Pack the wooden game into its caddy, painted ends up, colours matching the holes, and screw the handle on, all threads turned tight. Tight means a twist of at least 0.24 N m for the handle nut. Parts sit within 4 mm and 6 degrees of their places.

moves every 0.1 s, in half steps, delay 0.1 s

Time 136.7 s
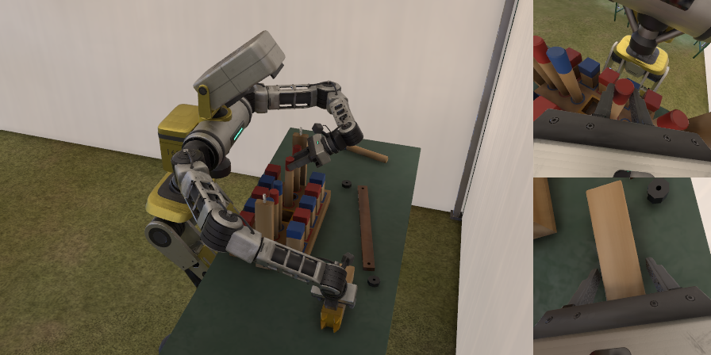C535 R544785508516587547595500468057e470711496 L514739607413550497497500600027e551714680

R500502500 L500504500
hold
R500496500 L500496500
R499474504501502504500 L502472502
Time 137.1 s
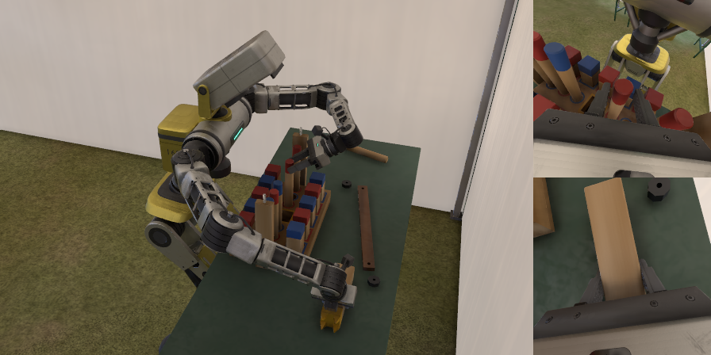C535 R544785508516587547595500468053e470711496 L514740607413550497496500600040e551714680

R495444515502506510500 L503446505504498497500
R484420544503516526500 L511434524510488490500e494448530
R471410569504524542500 L524434546517478482500e485436558
R464406587502530551500 L539436572525464474500e472432583
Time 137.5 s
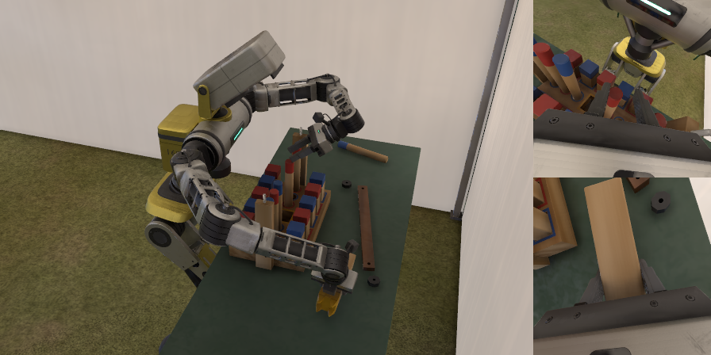C535 R540770516504588547589518458053e469702496 L517726613418556493487493599040e549704687

R461406591499532555500e513454514 L549444590533452469504e457438600
R460406594497534558500e522456520 L555462601535444469500e444454609
R462406593493534558500 L560486604533440469503
R462406593489532557500 L559522602529438470500
